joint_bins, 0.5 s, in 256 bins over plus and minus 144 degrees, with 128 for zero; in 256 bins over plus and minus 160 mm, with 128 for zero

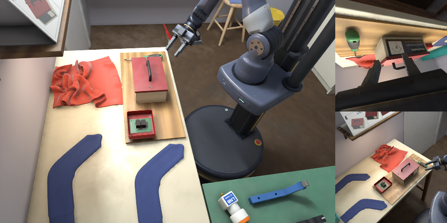R joints 81 45 112 71 57 28, 286 -304 118, 78 15 -60, -19 98 0, 52. Torso joints 501. Base. Camera 857 418 843, -38 -47 -80, -83 55 8

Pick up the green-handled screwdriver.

135 145 127 149 144 111 121 128 128 128 128
